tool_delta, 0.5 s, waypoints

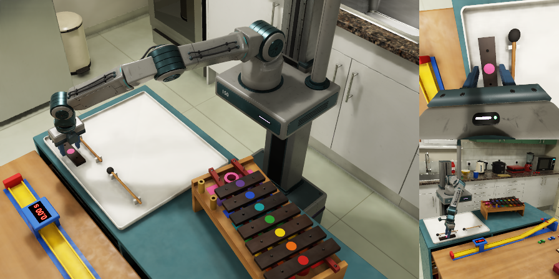R -487 1150 1186, -13 98 16, 76 -1 65, 46. Base. Camera 1181, 0 68 73, 100 0 0

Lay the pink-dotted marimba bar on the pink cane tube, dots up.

R497500512500500500500 B500500500
